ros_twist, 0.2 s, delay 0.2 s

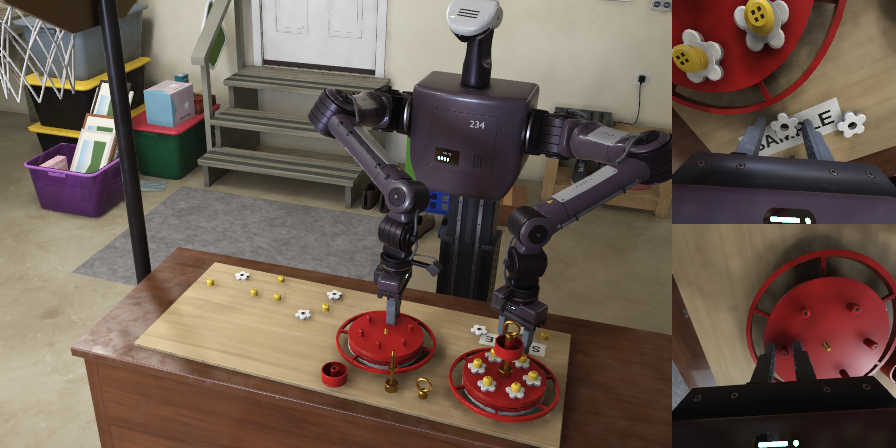R 526 -24 60, 0 0 -100, 100 6 0, 22. L 467 233 21, 0 0 -100, -43 -90 0, 48. Base. Camera 1755 374 954, -81 -36 -46, -41 91 1

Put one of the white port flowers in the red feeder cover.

right_twist: {linear: {x: -0.003, y: -0.003, z: 0.005}, angular: {x: 0.00, y: 0.00, z: 0.00}}
right_gripper: {position: 0.022}
left_twist: {linear: {x: 0.002, y: 0.001, z: 0.004}, angular: {x: 0.00, y: 0.00, z: 0.00}}
left_gripper: {position: 0.025}
cmd_vel: {linear: {x: 0.000, y: 0.000}, angular: {z: 0.00}}
